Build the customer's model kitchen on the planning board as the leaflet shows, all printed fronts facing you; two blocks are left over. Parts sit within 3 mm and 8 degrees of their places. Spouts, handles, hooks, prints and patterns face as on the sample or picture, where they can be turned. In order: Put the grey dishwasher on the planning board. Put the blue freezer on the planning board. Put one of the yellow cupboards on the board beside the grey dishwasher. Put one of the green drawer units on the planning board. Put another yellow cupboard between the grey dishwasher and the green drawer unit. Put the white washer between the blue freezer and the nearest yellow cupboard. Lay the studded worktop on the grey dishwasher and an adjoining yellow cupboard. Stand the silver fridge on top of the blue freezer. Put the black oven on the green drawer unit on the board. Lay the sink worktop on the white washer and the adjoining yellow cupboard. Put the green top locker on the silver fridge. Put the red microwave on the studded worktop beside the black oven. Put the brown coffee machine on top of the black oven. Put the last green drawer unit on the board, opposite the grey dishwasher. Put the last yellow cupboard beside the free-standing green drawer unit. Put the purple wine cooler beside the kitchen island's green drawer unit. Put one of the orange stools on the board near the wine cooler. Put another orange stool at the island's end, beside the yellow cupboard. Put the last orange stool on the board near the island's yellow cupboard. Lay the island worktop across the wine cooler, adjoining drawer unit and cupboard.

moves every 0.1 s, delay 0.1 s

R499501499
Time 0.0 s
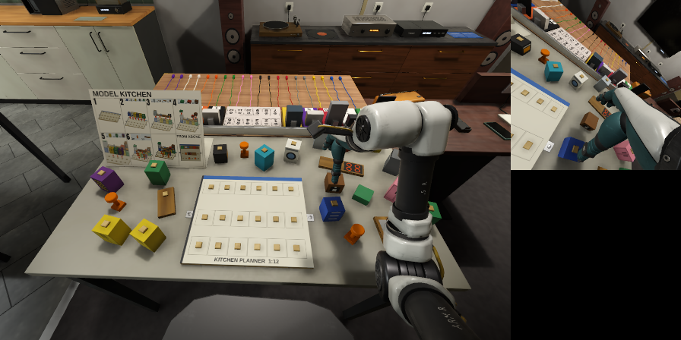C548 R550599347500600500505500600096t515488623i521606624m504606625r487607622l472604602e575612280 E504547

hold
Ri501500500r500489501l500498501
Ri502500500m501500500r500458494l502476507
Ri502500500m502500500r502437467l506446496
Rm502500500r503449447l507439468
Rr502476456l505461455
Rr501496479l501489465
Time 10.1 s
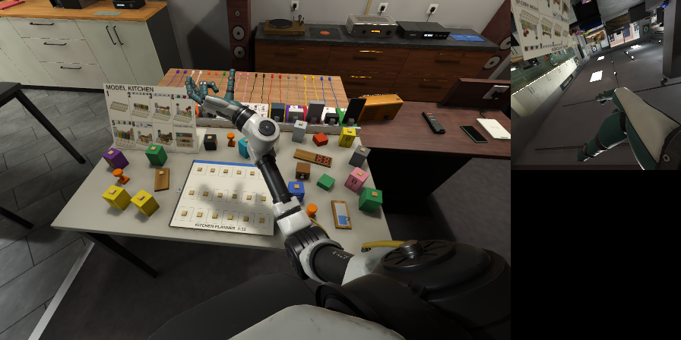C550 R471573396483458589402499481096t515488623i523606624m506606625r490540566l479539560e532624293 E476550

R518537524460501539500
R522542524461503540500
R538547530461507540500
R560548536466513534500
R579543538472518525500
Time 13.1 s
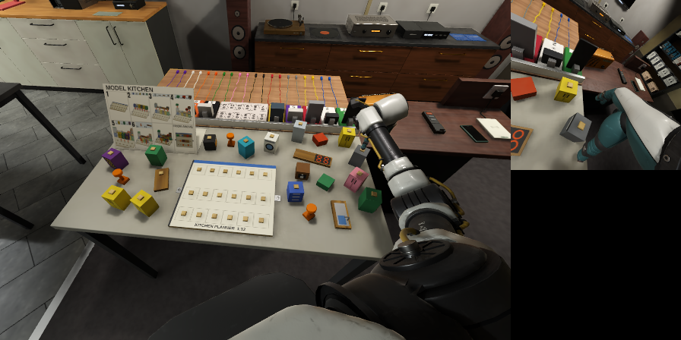C550 R608635406500600501557500582096t515488623i523606624m506606625r490540566l479539560e588596305 E476550

hold
hold
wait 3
R498500499
hold
hold
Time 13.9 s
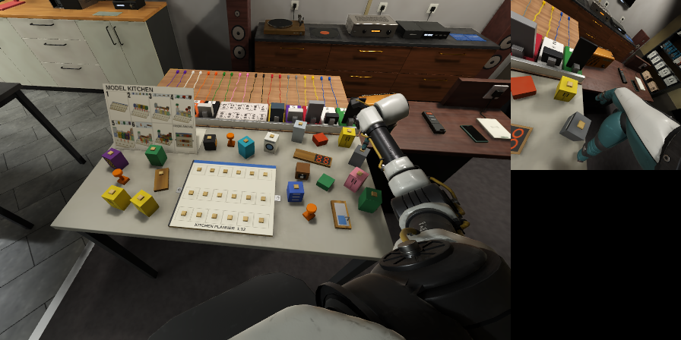C550 R608636406500600500557500582096t515488623i523606624m506606625r490540566l479539560e588596305 E476550

hold
R499503500t500510501i500486501m500489500
R499507500500501500500t500512501i500485501m500488500
R499512500t500513501i501487500m500488500
R499515500t500511500i501496500m500489500
R499514500t500506500i500496500m500495500
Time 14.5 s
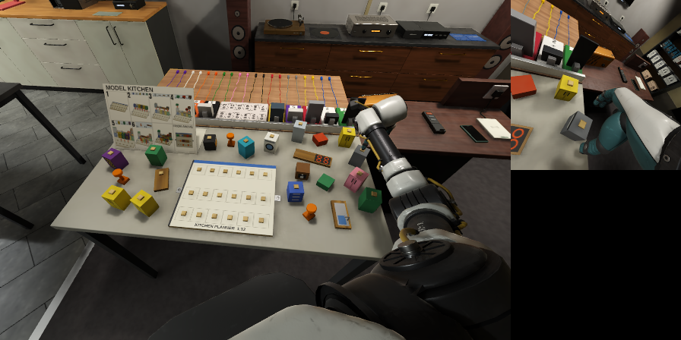C550 R608639406500600500558500582076t515501624i524590625m506593625r490540566l479539560e586598305 E476550

R499510500t500505500m500495500
Rt500506500i500495500l500500499
R499502500500501499500t500501500i500499500m500499500
Rm500499500
hold
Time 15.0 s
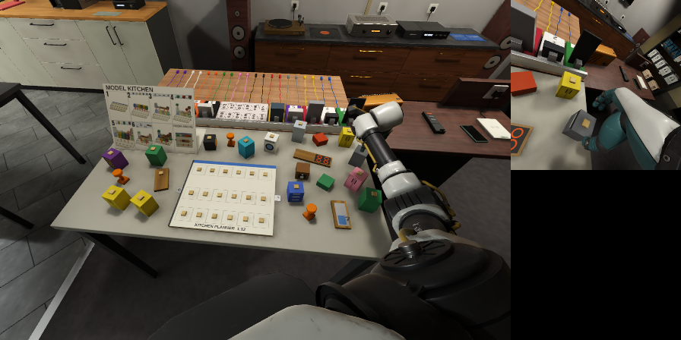C550 R608642407500600500558500581063t515508624i524586625m506587625r490540566l479539559e584599306 E476550

hold
R499506499
R499513500500499500500
R499522500
R499525500
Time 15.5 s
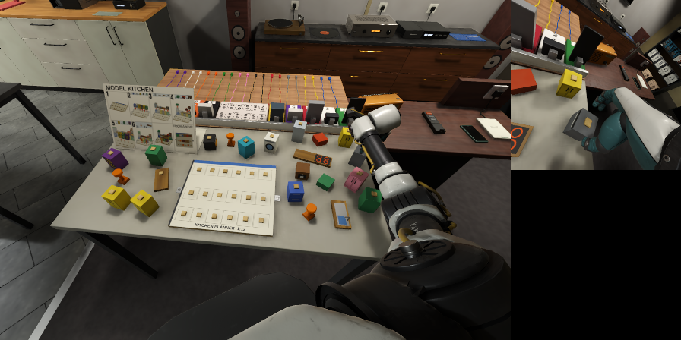C550 R608646407500600500558500582065t515507624i524586625m506587625r490540566l479539559e582600306 E476550

R498526499
R499522499t500504500i500496500m500496500
R499515499t500508500
R499507500t500504500
R499502500t500509500i500495500m500495499r500501499
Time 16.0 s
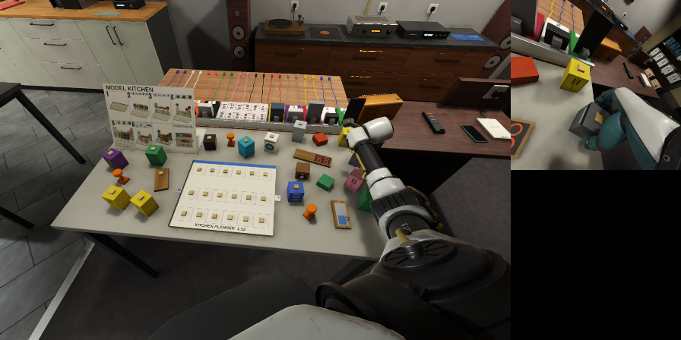C550 R608656407500600500558500582056t515512624i524583625m506583625r490540566l479539559e579602307 E476550

Rt500499500i500499500m500499500r500501500
Rt500498500i500501500
Rt500504500i500497500m500498500
Rt501519497i499490499m500491498r500500498l500501498
Rt502531493i499484498m500485496r500500497l501500497
Rt502532491i499484497m500485496l501500497
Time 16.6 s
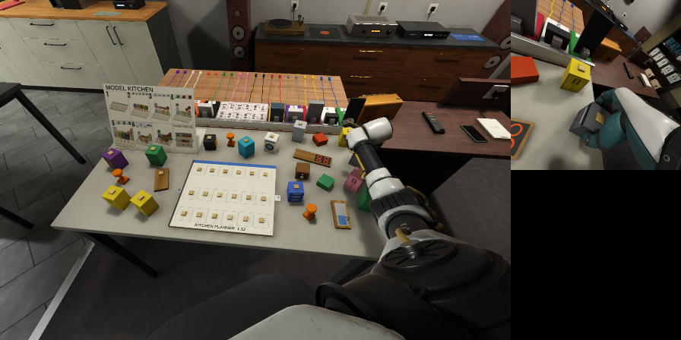C550 R608656407500600500558500582049t515516624i524580625m506580625r490541565l479539559e579602307 E476550

Rt503532491i499482497m500483496r500500497l501500498
Ri498481497r500500497l500500498
Rl500500498
Rt503532491r500500497l500500498
hold
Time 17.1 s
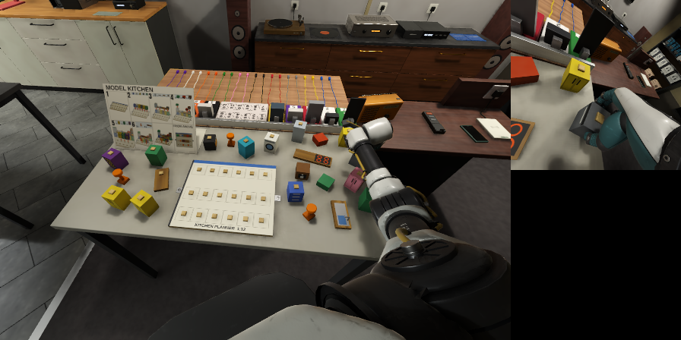C550 R608656407500600500558500582047t515517624i524579625m507579625r490540560l479539554e579602307 E476550

R498499500r500501497l500501498
R495493499500498500500
R491485499500496500500
R481472497501491500500i499482497r499501499l500501499
R470463495500486500500
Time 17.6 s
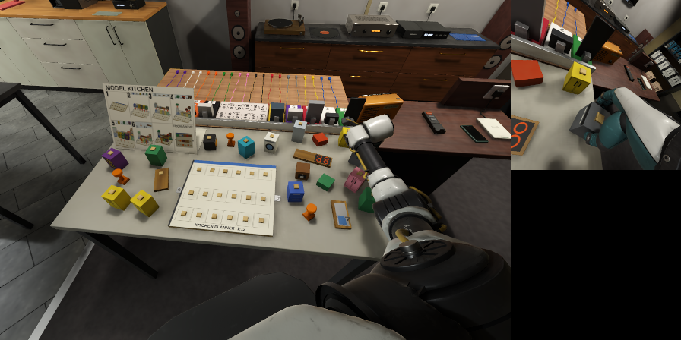C550 R606652406500600500555500584047t515517624i523579626m507579625r490541557l479540552e580602306 E476550

R458464493500481500500
R450471493500477500500r500501499l500501499
R443484493500474501500
R440493493499472501500
R438499492499471501500
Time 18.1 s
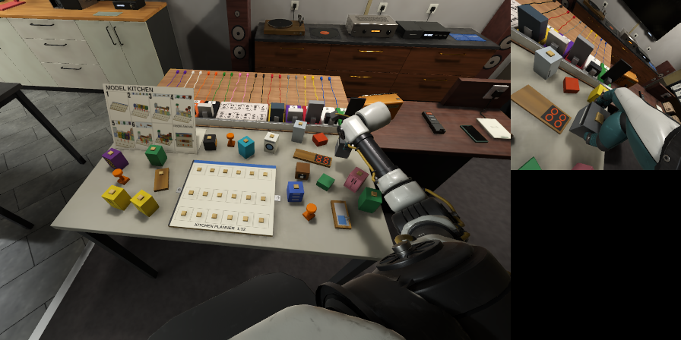C550 R583638403500600501520499598047t515517624i524578626m507579625r490543556l478542551e588601299 E476550

R439500492500471500500
R439500492500471500500
R439500493500471501500
R440500493500472501500
R440500493500472501500
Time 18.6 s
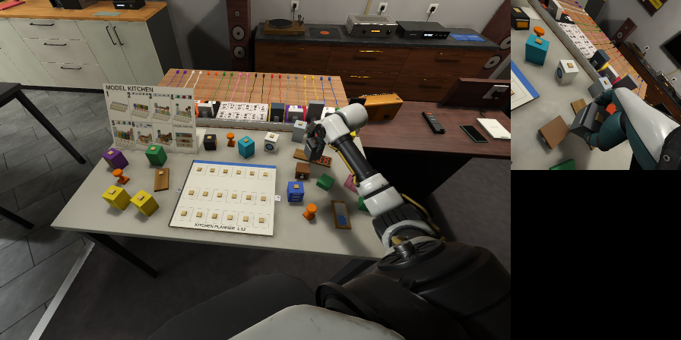C550 R553638399500600500470500595047t515517624i524578626m507579625r490543556l478542551e580608299 E476550

R439501492500472500500
R439500492500472500500
R440500492500472500500
R440500492500471500500
R441501492500472500500
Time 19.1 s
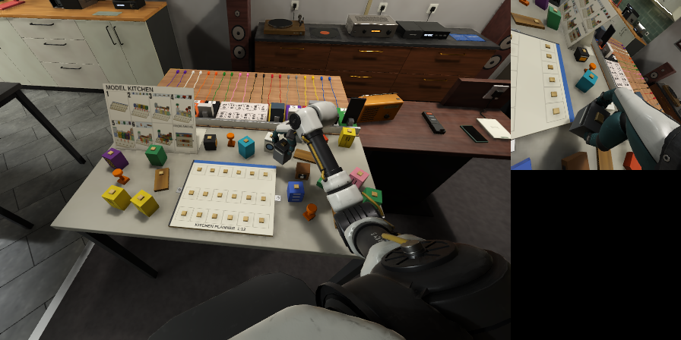C550 R520638394500600500425500566047t515517624i524578626m507579625r490543556l478542551e556614306 E476550

R441501492500472500500
R441502492500472500500
R442505492500473500500
R448516492500475501500
R457526493500479500500
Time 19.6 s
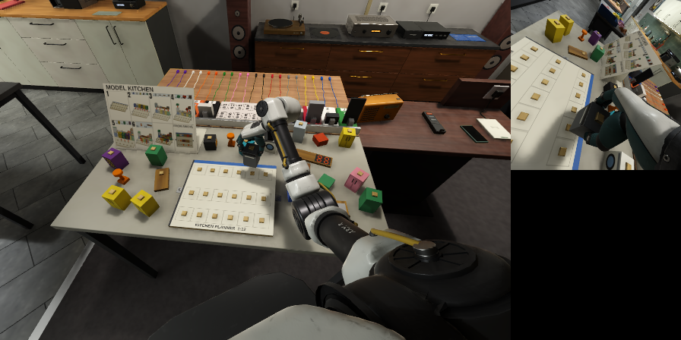C550 R493639390500600500404500528047t515517624i524578626m507579625r490543556l478542551e536612311 E476550

R470527495500485500500
R481519496501491500500
R492510497t504533491
hold
R500500499
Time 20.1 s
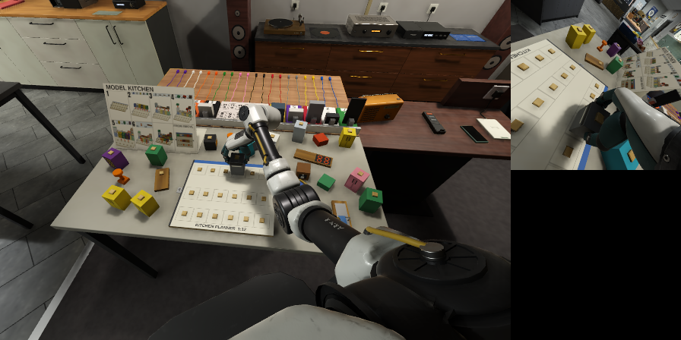C550 R482649388500600500400500508047t516517624i524579626m507579625r490543556l478542551e525608312 E476550

hold
hold
R500502499500499500500
R501505499
R501507499
R501507499
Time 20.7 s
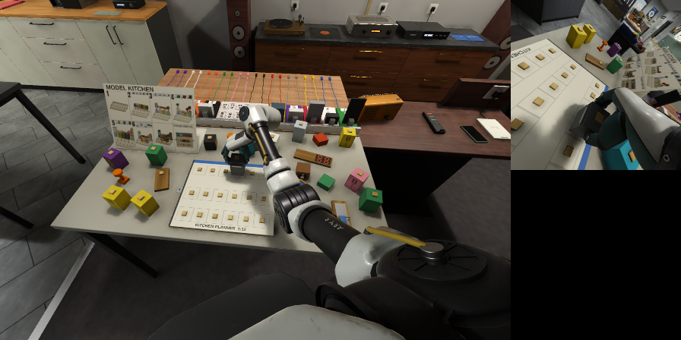C550 R483650388500600500400500508047t516517625i524579626m507579625r490543556l478542551e525608313 E476550

R500507499
R499506499
R499504498
hold
hold
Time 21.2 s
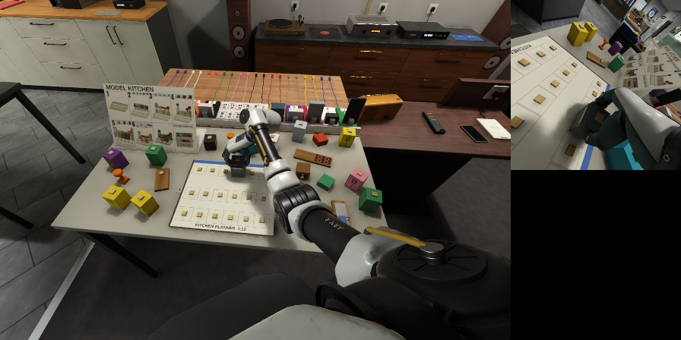C550 R483653388500600501400500508047t516517625i524578626m507579625r490543556l478542551e525608313 E476550

R500502499t502525494i498487498m499488497
R500501500t500509499i499495500m500496500
Rt500499500i500501500m500501500
R500499500t500497500i501503500m500503500
R500494499t500495500i500505500m500505500
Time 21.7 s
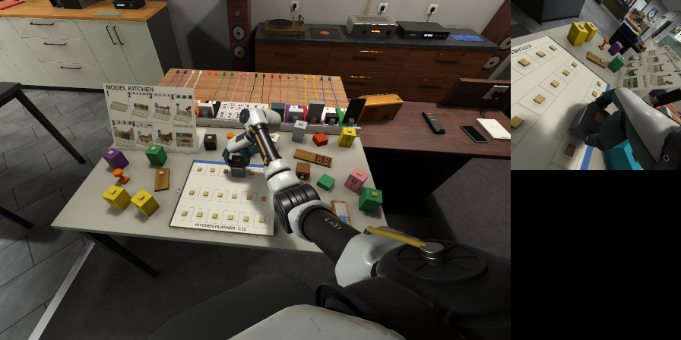C550 R483653389500600500400500508051t517514625i524581626m507581625r490543556l478542551e525608313 E476550

R500487499t499490500i500508500m500509500r500500503l501498503
R500476499t499493500i499505500m500505500r500499504l500499503
R501469498500501500500t499497500i500501500m500501500r500498507l501498506
R505471496500505500500r500499504l500499504
R512480492500509500500t499501500r500501503
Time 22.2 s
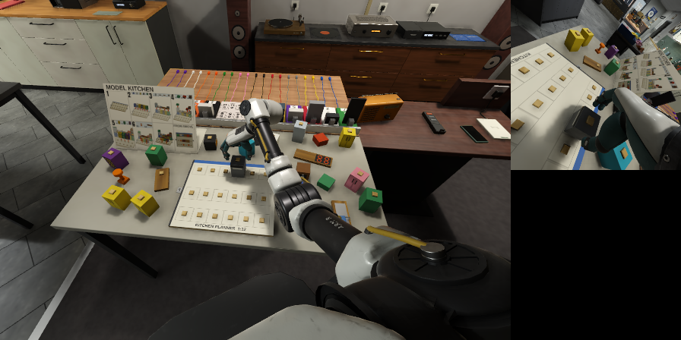C550 R483642388500600501400500509065t516507625i524586626m507587625r490541562l478540556e526607313 E476550

R521492488499516500500r500500502l500500502
R528499485499522500500r500500502
R533504482500526500500
R534505481500527500500r500499501l501500501
R536506479500529500500r500499501
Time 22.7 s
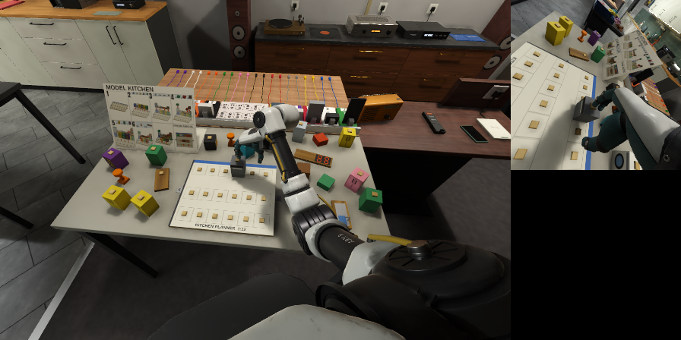C550 R498640381500600500411500546063t515508625i524586626m507586625r490541565l478540558e540620301 E476550

R535505480500529500500
R536506480500530500500r500500501l500500501
R535506481500529500500
R536506480499529500500
R536506481499529500500
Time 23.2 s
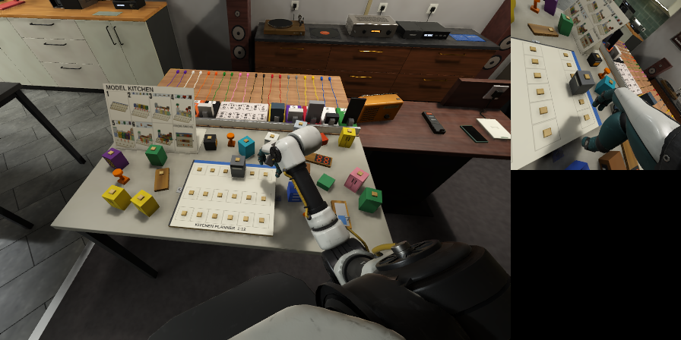C550 R515642373499600501442499581063t515508625i524586626m507586625r490540566l479539560e554626287 E476550

R536506481500529500500
R534506481500528499500
R531506483500526499500
R526506486499522500500
R519505490499516500500
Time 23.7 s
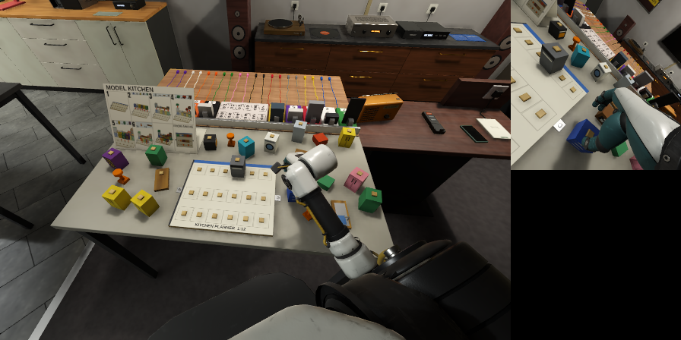C550 R534645364499600501490499599063t515508625i524586626m507586625r490540566l479539560e569626272 E476550

R511503494500510499500
R504502498
R500502499
R499502500499500500500
hold
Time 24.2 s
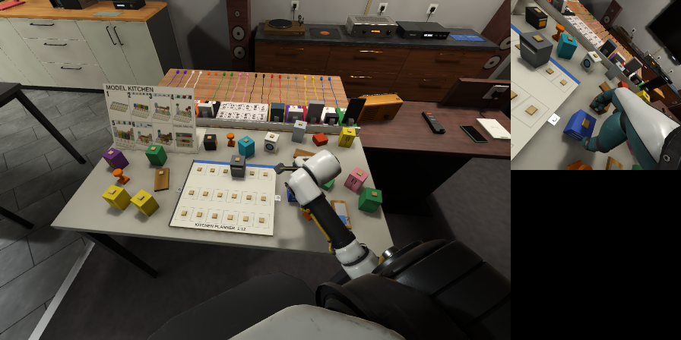C550 R537645362500600501499499600063t515508625i524586626m507586625r490540566l479539560e570626270 E476550

hold
R498507501
R498514501
R498522500
R499526500
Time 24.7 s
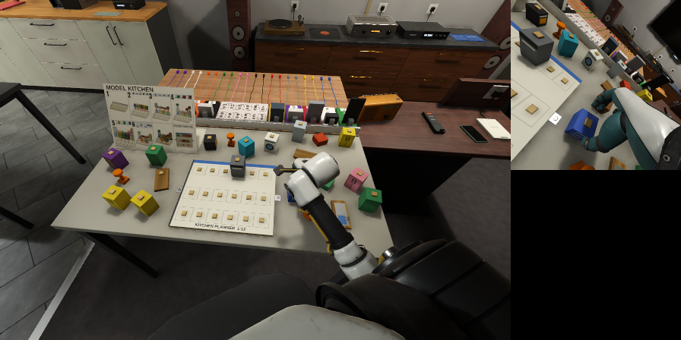C550 R537649362500600500499500600063t515508625i524586626m507586625r490540566l479539560e569627269 E476550

R499525500
R499521500t500504500i500496500m500496500
R499515500
R499509500
Rt500506499i499498499m500496499r500500499l500500499
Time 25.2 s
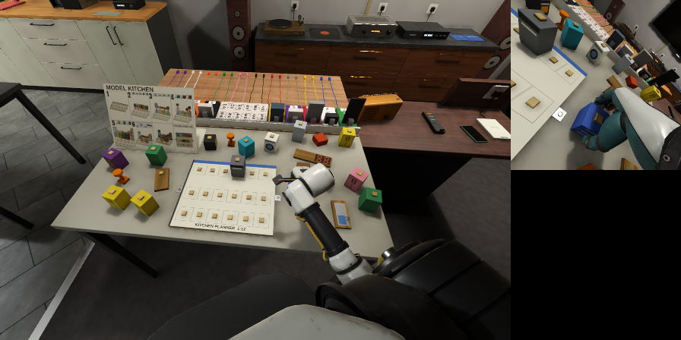C550 R537659362500600500499500600057t515511625i524582626m507582625r490540566l479539560e567628265 E476550

Rt500499500i499500500m500499500r500499500l500499500
Rt499500500r500499500
Rt500504500i500495500m500495500r500500501
Rt500505500i500496500m500495500
Rt500505500i500495500m500495500
Rt500501500i500499500m500499500
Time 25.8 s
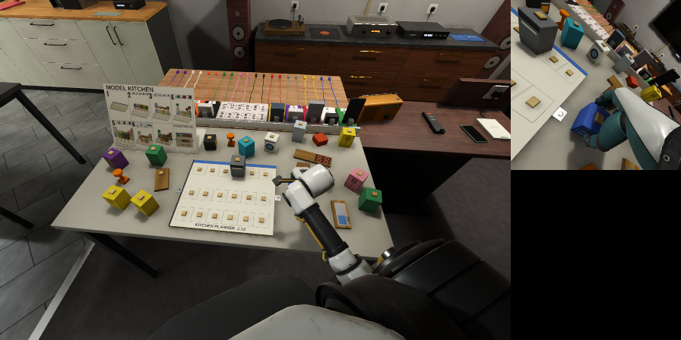C550 R537659362500600500499500600049t515514625i523578626m507578626r490540567l478539560e567628265 E476550

Rt501513498i500494499m500494498r500500498l501501499
Rt502526495i499488498m499488497r500500497l501500497
Rt503534491i499484497m499484495r500500497
Rr500500497l501500497
Rt502533491i499482497m500483495r500500497l501501497
Rr500500497
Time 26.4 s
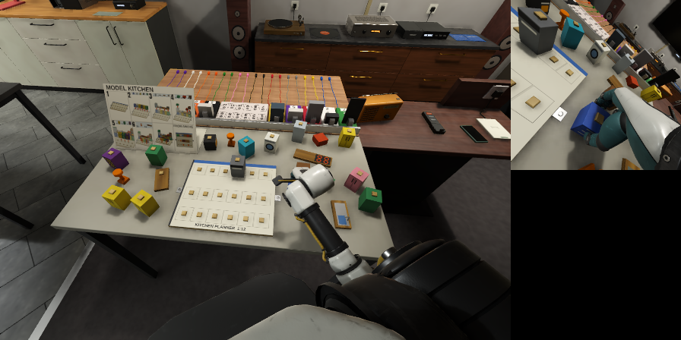C550 R537659362500600500499500600045t515517624i524577625m506577625r490540562l479539556e567628265 E476550

Rr500500497l500500498
Ri498483496r500500497l500500498
hold
R499500500
R499495500t503534490r500501498l500501499
R501488501
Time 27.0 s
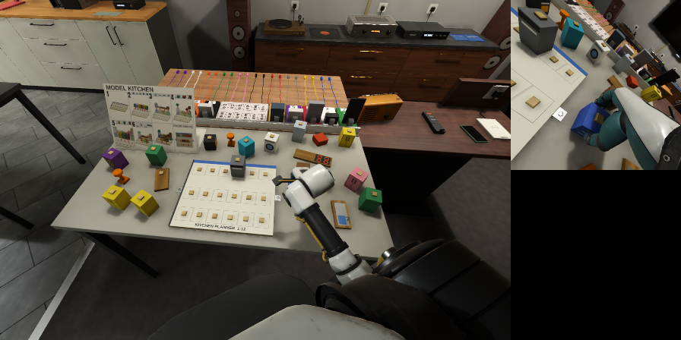C550 R537659362500600500499500600045t515516624i523576625m507577625r490540559l479540553e567628265 E476550

R507477505500502500500
R515471509500505500500r499501499l500501499
R525475514500508500500
R532485517500509499500
R534496518500509499500r500502499
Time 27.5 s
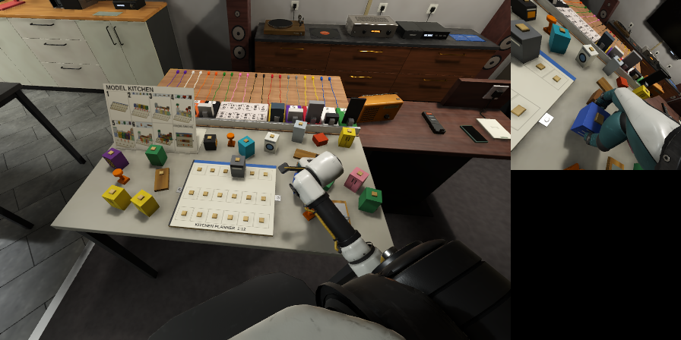C550 R543648365499600500505500600045t515517624i523577625m507577625r490541557l478541551e576623271 E476550

R529503515500508500500
R518507510500506500500
R509506505
R502504502500501500500
hold
